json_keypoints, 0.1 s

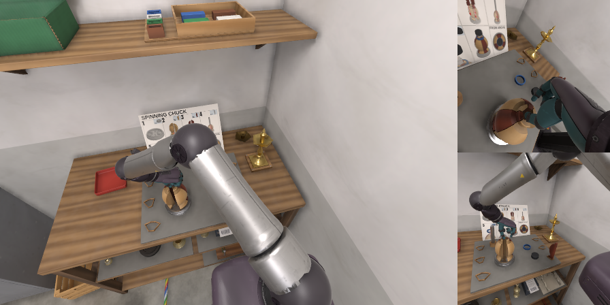R 502 323 183, 2 -4 -100, 34 -94 4, 16, tips 15 25 125, 15 69 126, 7 44 67, -10 41 58, -22 40 53. Camera 21 148 912, 65 -8 -75, -11 -99 0
{"arm": {"points": [499.7, 328.2, 303.3, 495.9, 340.3, 182.7, 508.2, 306.7, 184.2], "thumb": [15.4, 25.5, 124.6], "index": [15.1, 68.6, 125.6], "middle": [6.5, 44.0, 66.5], "ring": [-10.0, 40.8, 58.3], "little": [-21.7, 39.8, 52.9]}}

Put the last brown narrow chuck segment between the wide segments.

{"arm": {"points": [498.3, 320.7, 322.5, 493.9, 334.1, 201.8, 507.4, 298.8, 203.3], "thumb": [15.5, 24.2, 124.6], "index": [14.8, 70.4, 125.7], "middle": [6.5, 43.6, 72.1], "ring": [-10.0, 40.6, 61.8], "little": [-21.8, 40.2, 56.4]}}
